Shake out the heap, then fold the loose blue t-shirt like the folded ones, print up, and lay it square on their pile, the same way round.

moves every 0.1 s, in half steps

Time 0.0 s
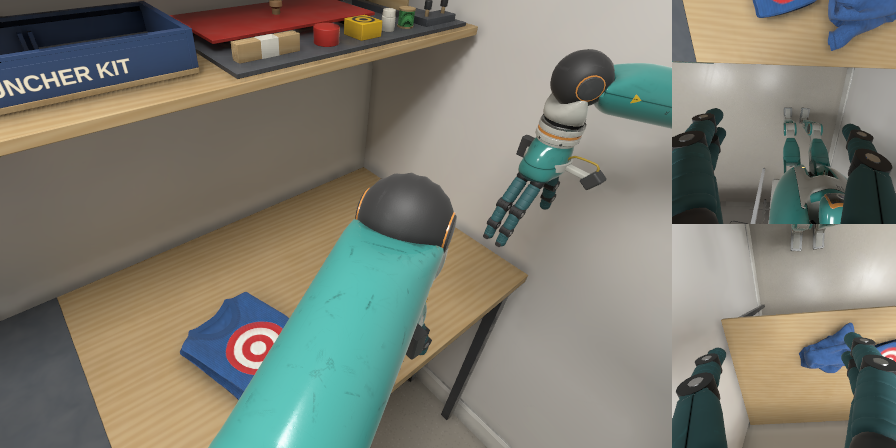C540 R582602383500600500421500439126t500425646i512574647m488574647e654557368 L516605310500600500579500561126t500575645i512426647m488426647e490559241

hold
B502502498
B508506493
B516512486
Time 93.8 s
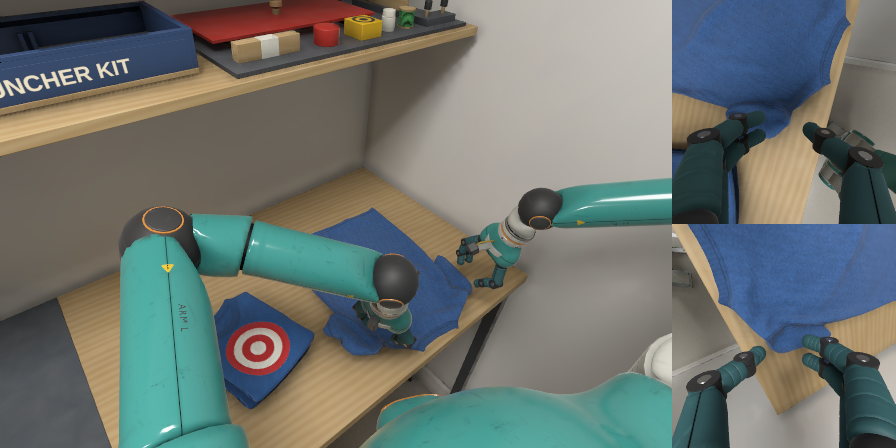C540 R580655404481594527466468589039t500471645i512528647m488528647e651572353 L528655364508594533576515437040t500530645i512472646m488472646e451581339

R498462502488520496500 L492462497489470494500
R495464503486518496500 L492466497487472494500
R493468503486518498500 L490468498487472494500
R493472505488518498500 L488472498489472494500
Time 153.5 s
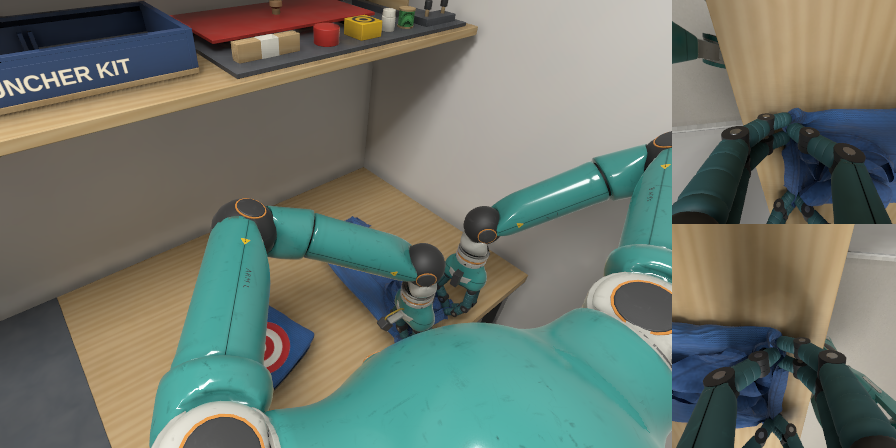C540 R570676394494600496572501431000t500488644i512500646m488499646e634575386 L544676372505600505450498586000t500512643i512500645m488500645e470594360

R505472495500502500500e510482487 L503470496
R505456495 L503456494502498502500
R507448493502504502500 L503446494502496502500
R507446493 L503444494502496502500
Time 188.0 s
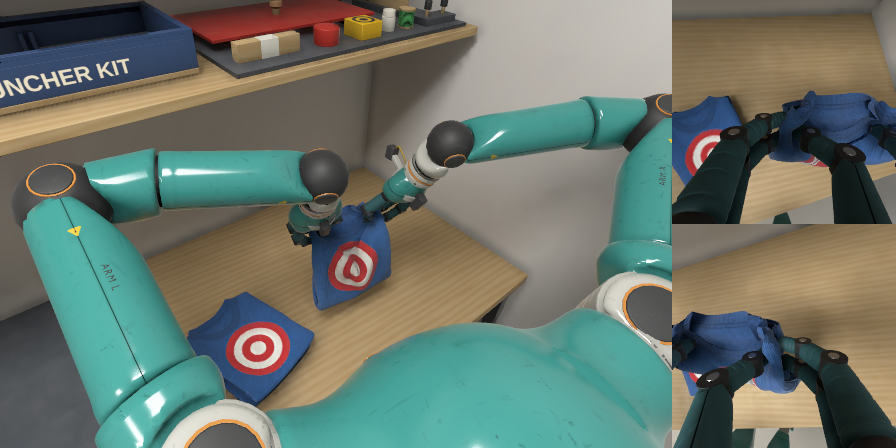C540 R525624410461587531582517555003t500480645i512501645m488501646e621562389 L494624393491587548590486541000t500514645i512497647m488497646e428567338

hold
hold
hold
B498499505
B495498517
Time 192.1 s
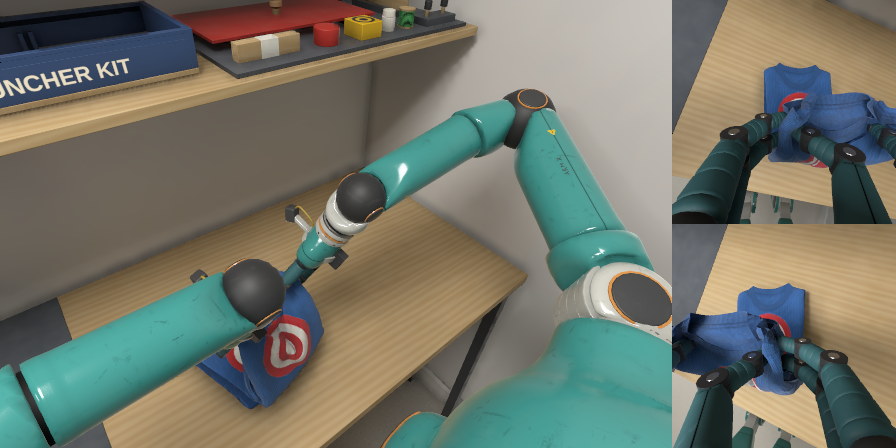C540 R484636375453588509548517586003t500480645i512501645m488501646e577567402 L464635346472588538561486578000t500514645i512497647m488497646e434573265

R477532515495500493500 L477532515495500493500
R475530518495500493500 L475532516495500493500
R473530518495500493500 L471530518495500493500
R471530520497500493500t500532483e468510497 L471528520495500493500
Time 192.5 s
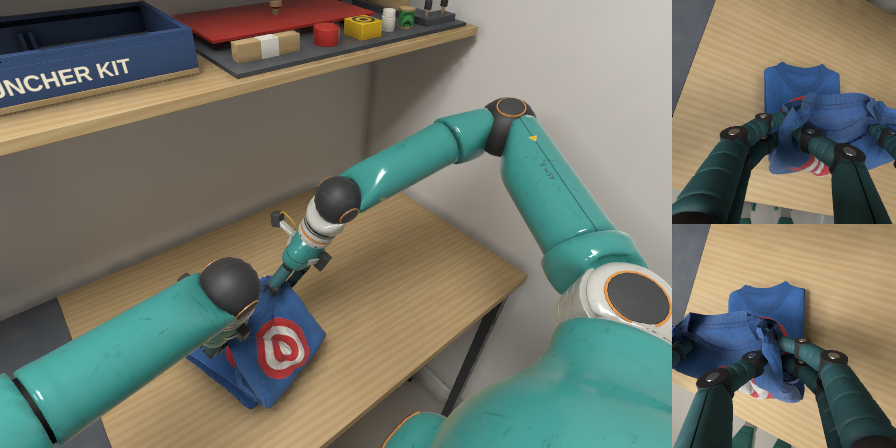C540 R478642379458590506549518585003t500480645i512501645m488501646e571571402 L458642349477591534561486578000t500514645i512497647m488497646e433578265

R471530520497500493500 L471528520497500493500
R473530520495498493500 L473530520497500493500
R475532518493500493500 L473532518495500493500
R475530518493500491500 L475532518493500491500
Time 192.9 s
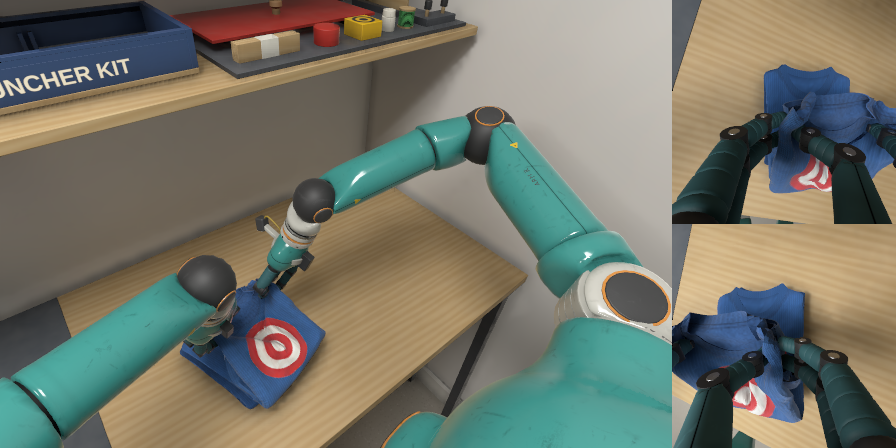C540 R472649383463593502550518585003t500481645i512501645m488501646e564574401 L452649354482593531560485579000t500514645i512497647m488497646e433583267

R475532516494500489500 L475530516492500489500
R475532516492500489500 L475532516492500487500
R475534516492500489500 L477532517492500487500
R477534517492500489500 L475532516492500489500
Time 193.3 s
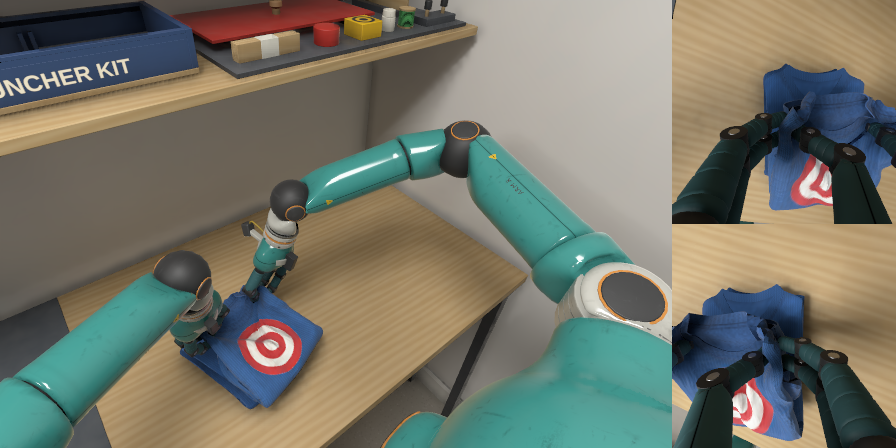C540 R467656386472596496552519584003t500481645i512501645m488501646e556580399 L447656357491597525558485580000t500514645i512497647m488497646e434588270

R477532515494500489500 L477532517494500489500
R482526513495500491500 L482526513495500491500
R487518508495500493500 L487520508495500493500
R493510505
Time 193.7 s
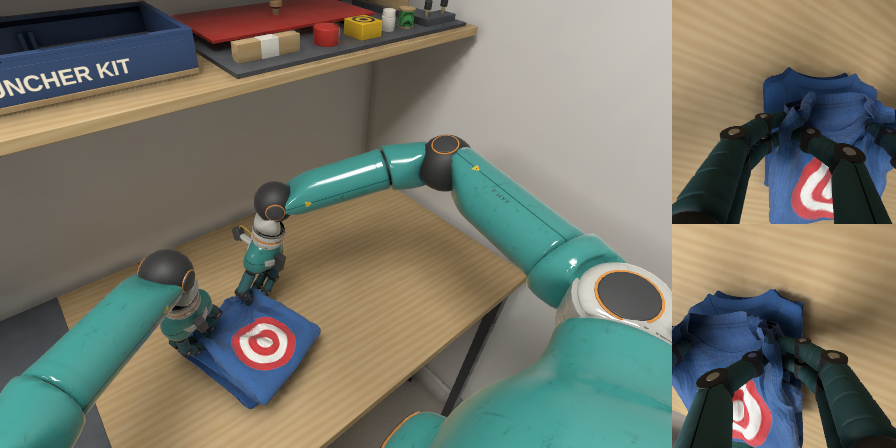C540 R464662388478597492553519583003t500481645i512501645m488501646e549586397 L444662359498598521557484580000t500514644i512497647m488497646e435593273

hold
L500500500
hold
hold
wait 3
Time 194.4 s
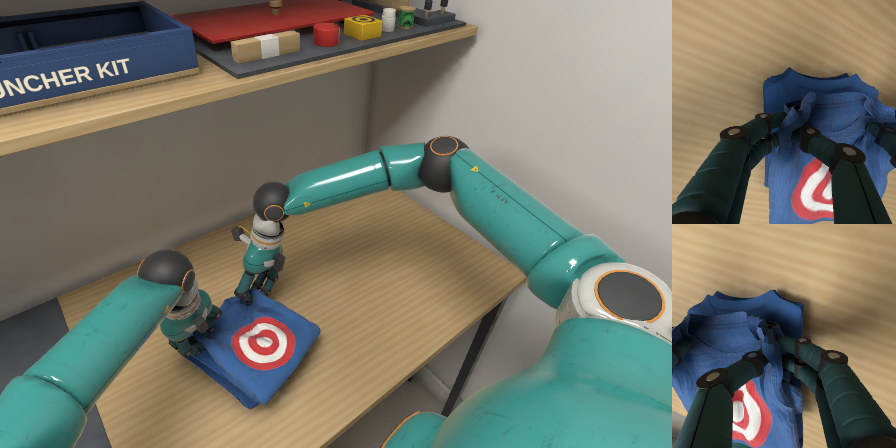C540 R464662389478597492553519583003t500481645i512501645m488501646e548586397 L444662359497598521558485580000t500514644i512497647m488497646e436593273

R495502503498500498500 L495502503
R493504507 L493504507498500498500
R489508508497500495500 L489506508497500493500
R486510510495500493500 L486508510495498493500
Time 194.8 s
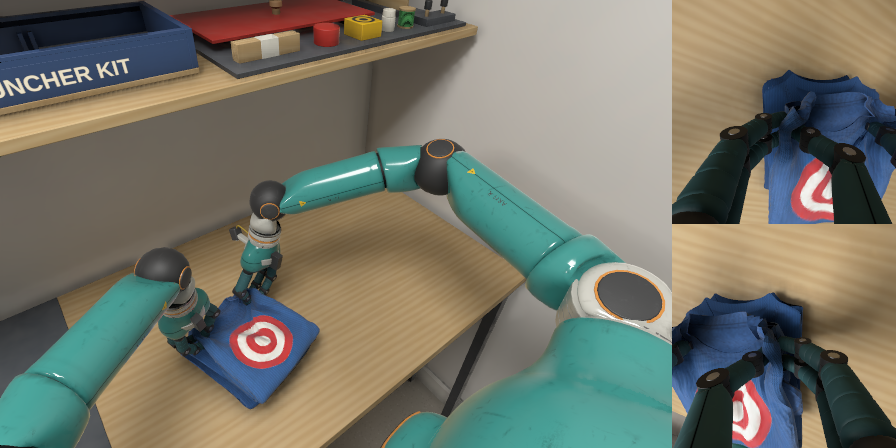C540 R462662390480597491553519582003t500481645i512501645m488501646e546587396 L442662360500598519557484580000t500514644i512497647m488497646e436594275

R487512508495500493500 L486512510495498493500
R489514506495500493500 L491514509495500493500
R491516507495500493500 L491516507495500493500
R493516507495500493500 L493518505495500491500
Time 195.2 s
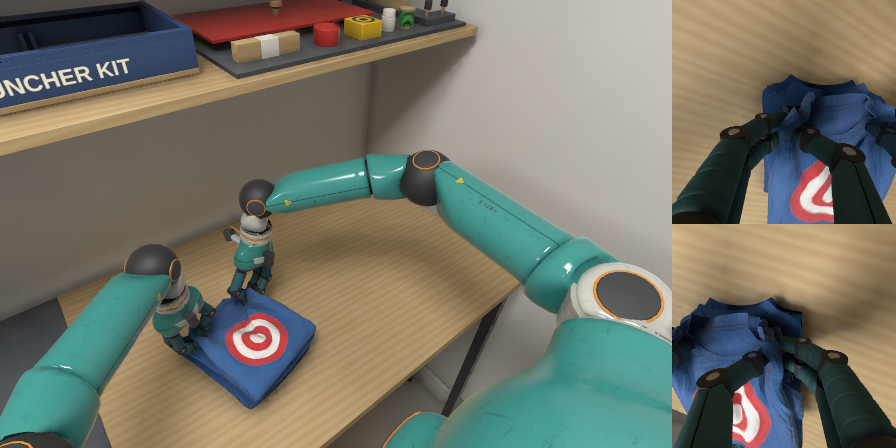C540 R460665391485598486554520582003t500481645i512501645m488501646e541591392 L440665362505599515556485581000t500514644i512497647m488497646e439596279

R495516505497500493500 L493516505495500493500
R498518502497500493500 L495512503497500495500
hold
R498516502 L498510502
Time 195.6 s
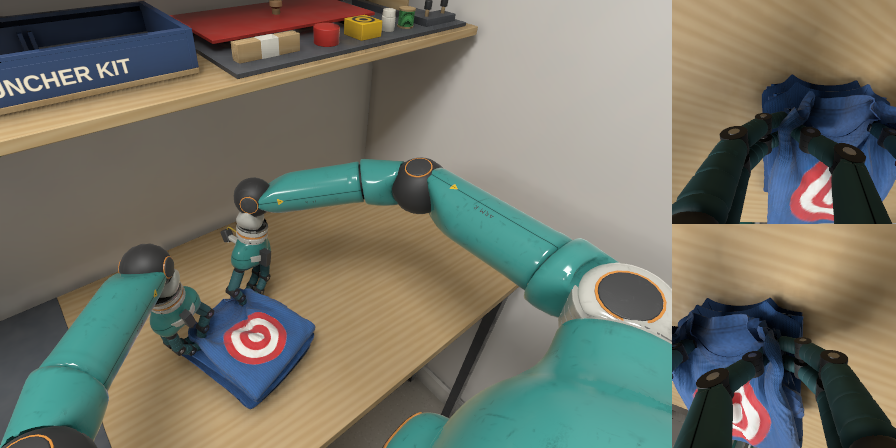C540 R460665392489598484555520581003t500481645i512501645m488501646e538593390 L440667362509599513556484582000t500514644i512496647m488497646e440598281

hold
hold
hold
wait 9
R500510502502500498500t500528486i500484490m500481488 L496506499496500501500t500475486i500520488m500518489
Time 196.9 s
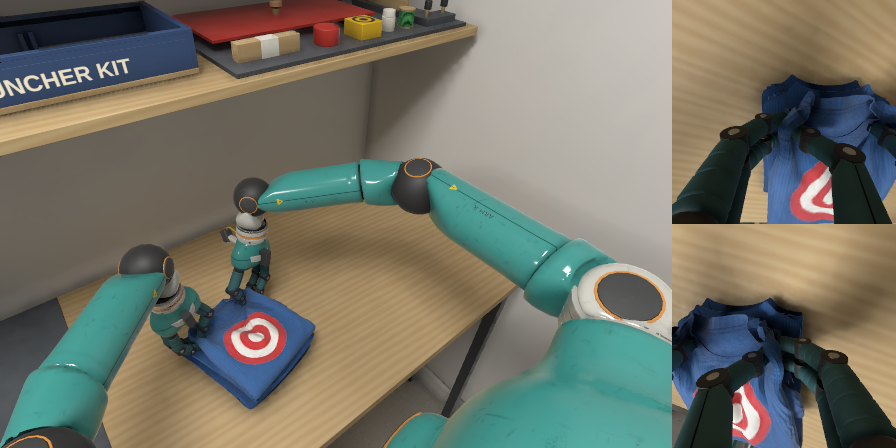C540 R460665392489598484555520581003t500481645i512501645m488501646e538593390 L440667362509599513556484582000t500514644i512496647m488497646e440598280

R501506504505500497500t500514494i500501497m500499496 L496502499t500490495i500503495m500501496
R501502504507500497500t500498500i500519501m500519500 L496500497495500503500t500507500i500484499m500483500
R503500505507500497500t500493501i500523502m500523501 L495498495495500505500t500513502i500480500m500478501
R503500505505500497500t500490502i500522502m500523501 L495498495495498505500t500516502i500479500m500478501
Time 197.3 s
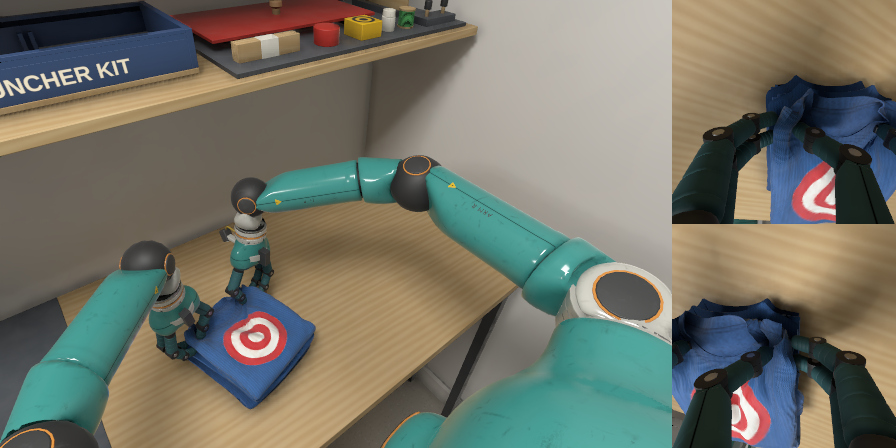C540 R460665392491599487555516582024t500478645i512519646m488518646e537592390 L439666362507599510556488582022t500521645i512482646m488482646e440597281

R504500503505500497500t500491502i500512501m500514501 L499500496495498503500t500513502i500488501m500488501
R502502502505500497500t500494501i500504500m500505500 L499502496496500501500t500509501i500496500m500496500
R502502502505500497500i500499500m500499500 L498500498496500501500t500506501
R502502502505500497500 L498502498495500503500m500501500
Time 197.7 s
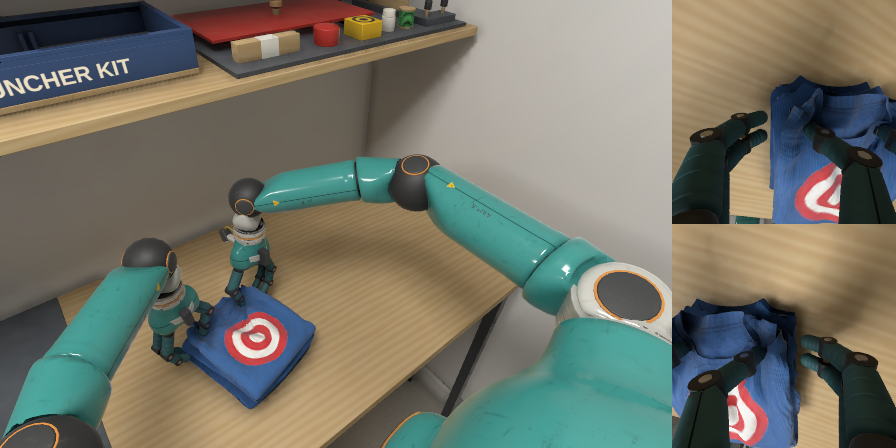C540 R460665393493599490556512582038t500471646i512526647m488526647e536591390 L439666361505600507556491583039t500531646i512474646m488474647e441596282

R504500503505500497500 L499502496495500503500t500501500
R503502505t500501500 L497502495
R501502504502500498500t500502499 L497502495496500501500t500498500
R502502502502500498500 Lt500497500
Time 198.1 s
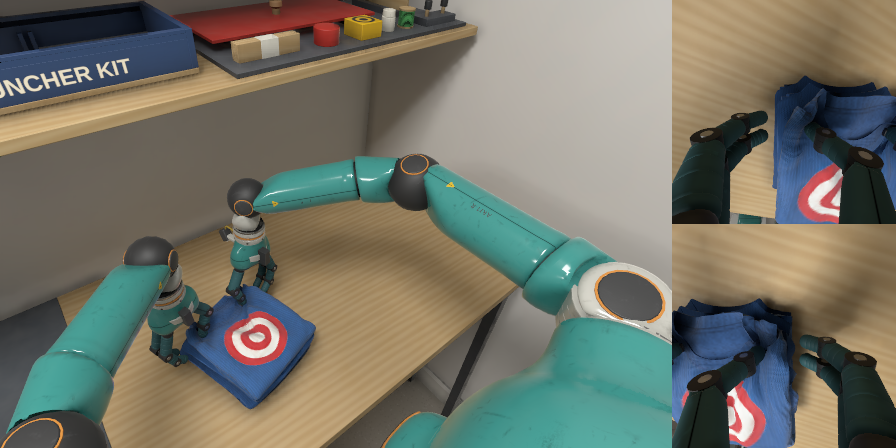C540 R461665394495600492556509583037t500471646i512525647m488525647e536590389 L438666360503600505556494583039t500531646i512474646m488475647e441596283

Rt500503499 Lt500496500
Lt500496500
Rt500503500 Lt500496500
Lt500496499
Rt500503500 Lt500496499
Lt500496499
R500504502
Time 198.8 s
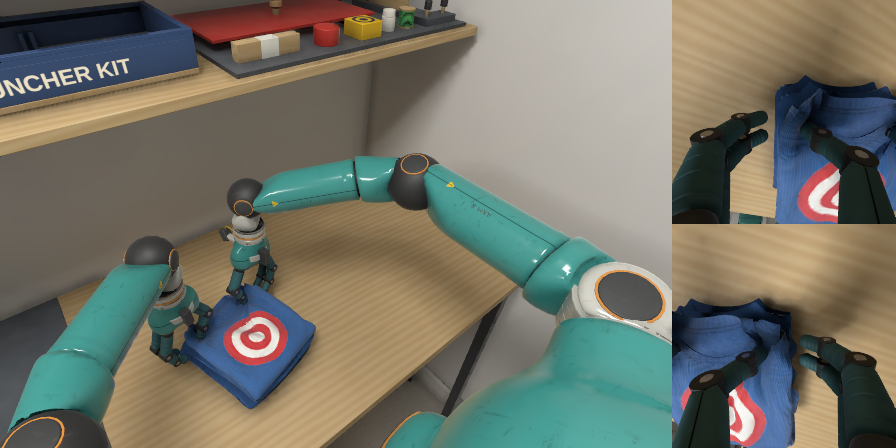C540 R461665394495600493556509583034t500473646i512525647m488525647e536590389 L438666360503600504556494583035t500527645i512474646m488475647e441596283

hold
hold
R500502500
hold
Rt500502499 Lt500497500
hold
hold
Rt500502500
hold
Lt500498499
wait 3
R501498504 L494496497
R503494509 L491492493
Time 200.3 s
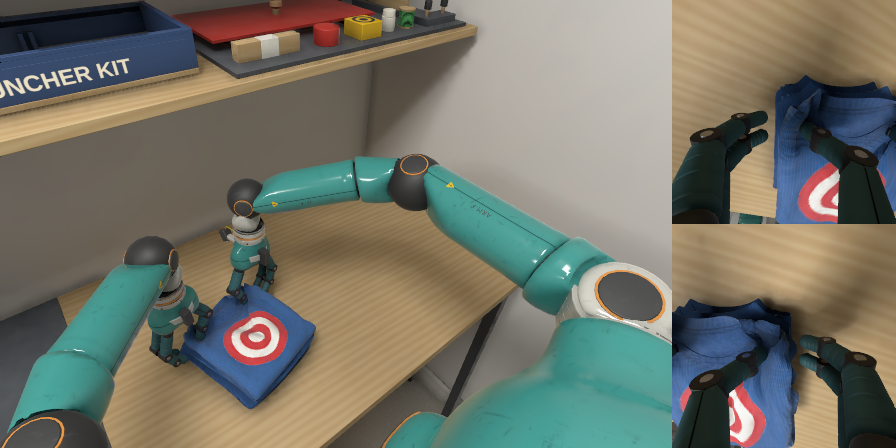C540 R461665394495600493556509583034t500474646i512525647m488525647e536590389 L438666359503600504556495583034t500526645i512474646m488475647e441596283

R504494511 L491494491
R504498513 L491498491
R504502513 L489500490
R506502515 L487500490t500501500
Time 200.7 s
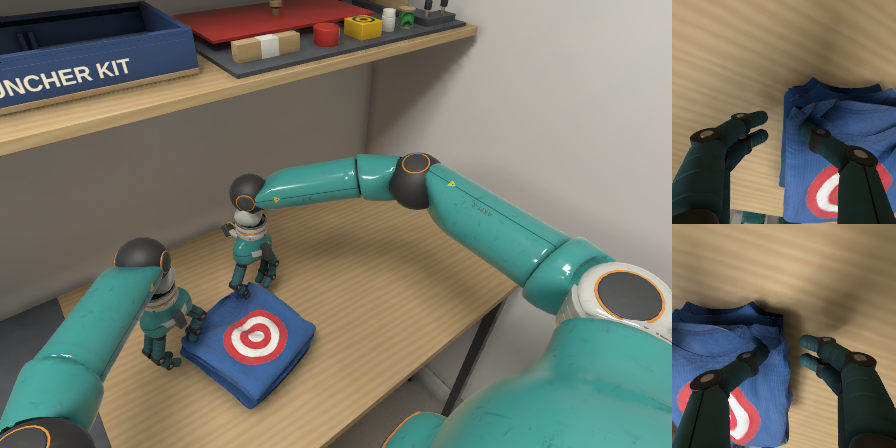C540 R462664397495600493556509583034t500474646i512525647m488525647e537590390 L436665357503600504556495583033t500525645i512474646m488475647e440595281

R506500515 L486500488
R508502515 L488500488
R508502515 L490502488
R506500513 L490500488t500498500
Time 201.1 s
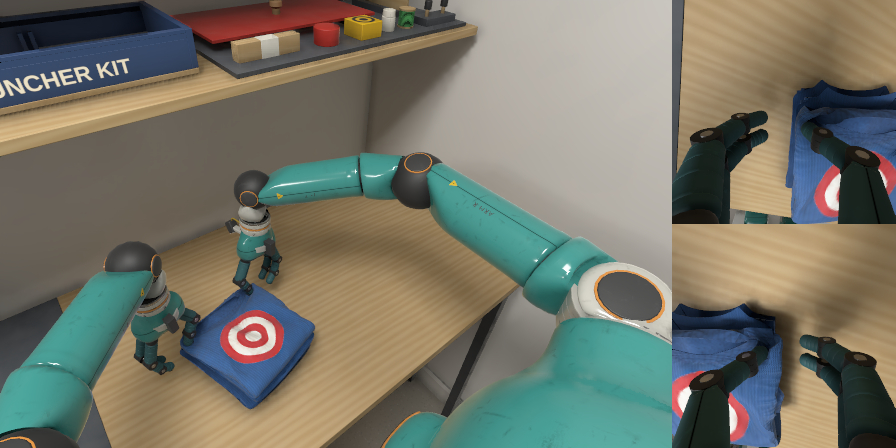C540 R463664400495600493556509583034t500473646i512525647m488525647e538590390 L433665355503600504556494583036t500528646i512474646m488475647e438595278

R506498513 L488496488502500500500t500497500
R506494513 L488492488
R506492513 L491490491t500497499
R506488511 L492488489502500498500t500497499
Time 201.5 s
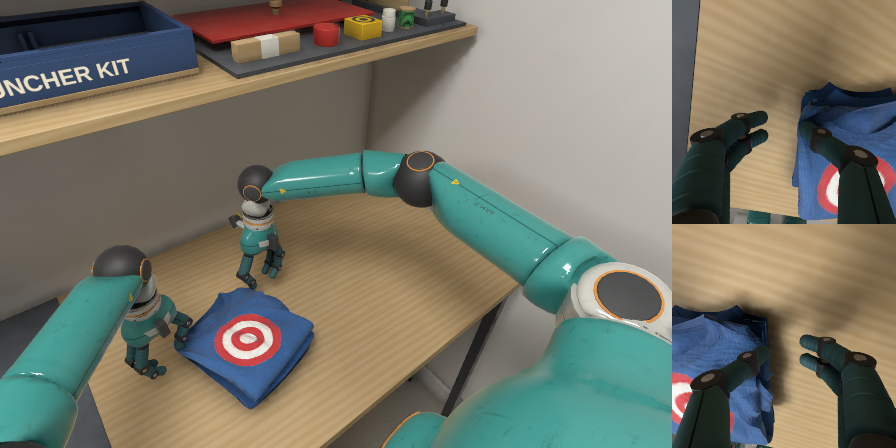C540 R465663403495600493556509583033t500475645i512525647m488525647e539590391 L431663352503600505556494583034t500526646i512474646m488475647e437594275

R512480514500500502500t500499500 L490480484504500499500
R516472517501500504500 L491472478506500501500t500500501
R517468519501500506500 L492466474506500503500t500502500e482472461
R520468517501500508500e533476519 L490466474506500503500t500502500
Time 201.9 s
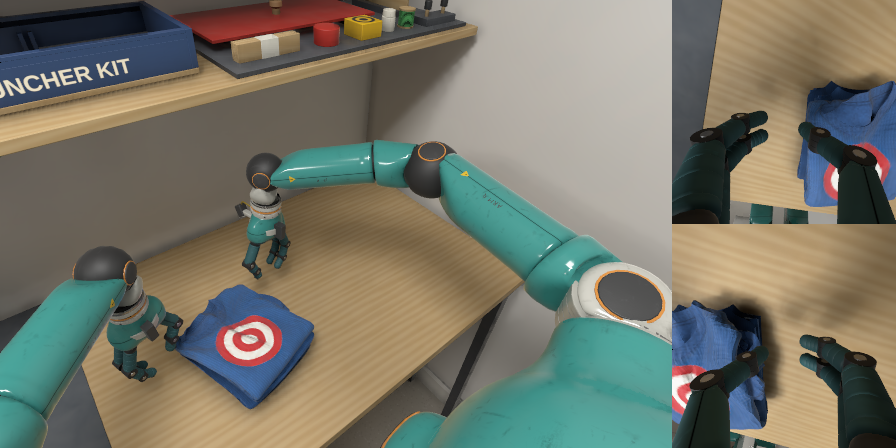C540 R468657406492599493555510583034t500474645i512525647m488525647e544587394 L428658348502600509556491582033t500525645i512474646m488475647e433590268

R520470517499500508500e534474516 L490468476508502501500t500501500
R519468519499500506500 L490466476508502501500
R519472519501500506500 L490470474506500501500
R516470517501500506500 L492470476506500501500
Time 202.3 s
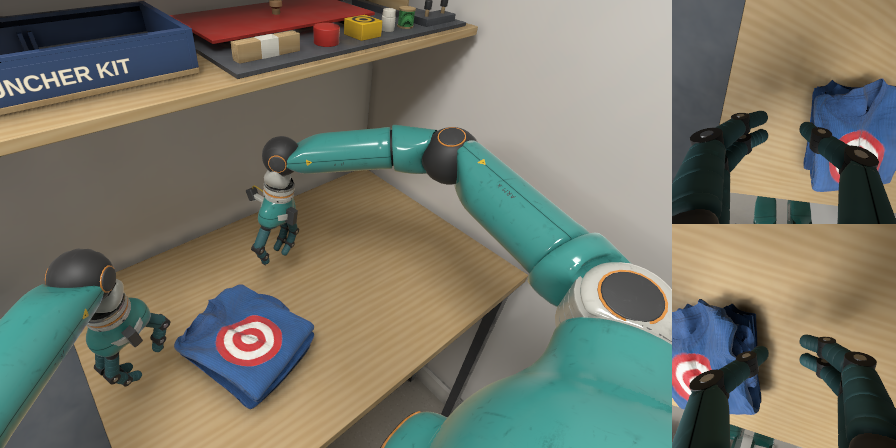C540 R472651410487599493555513583034t500474645i512525647m488525647e551582398 L426650343501599515557487581034t500526645i512474646m488475647e430586259

R511480510 L494482485504500501500
L497494495
hold
hold
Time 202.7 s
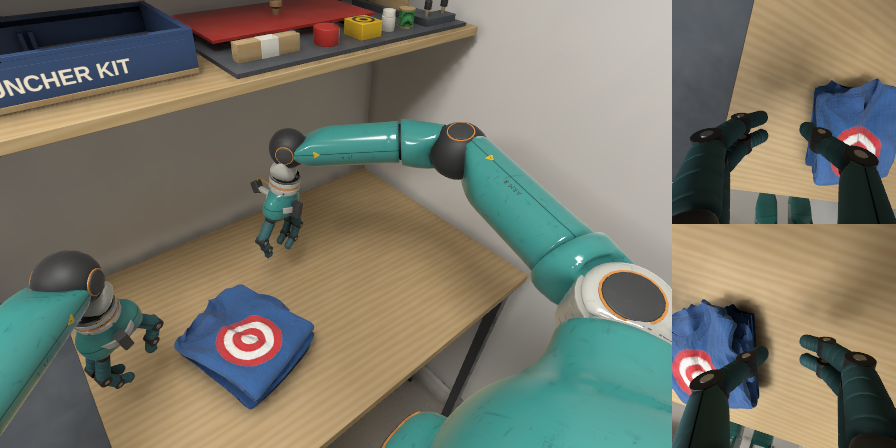C540 R473648412485599493555514583034t500474645i512525647m488525647e553581399 L425648341501599516557486581034t500526645i512474646m488475647e430585256

R493500493t500496500i500504500m500504500
R486502484500500498500t500487500i500512500m500513500
R477504476501500496500t500481500i500519500m500519500
R472506471501500496500
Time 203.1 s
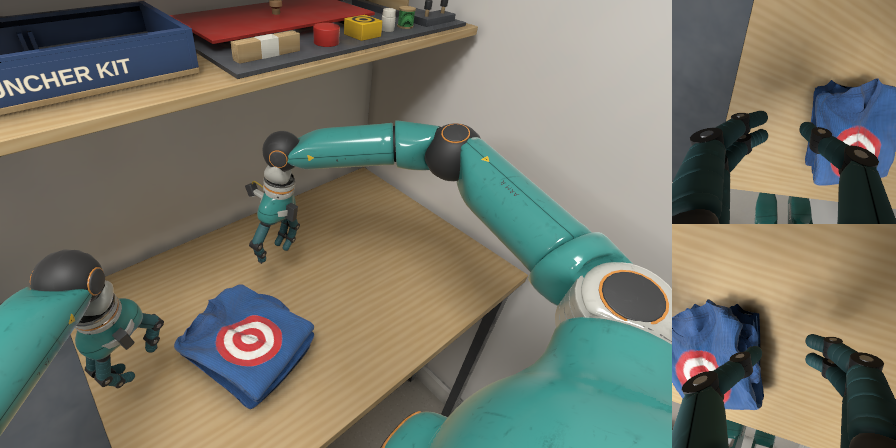C540 R470649408487599494555513583054t500463646i512535647m488535647e550581397 L425648341501599516557486581034t500526645i512474646m488475647e430585256

R471506467501500496500
R473508467501500494500
R474510472
R474512474501500496500
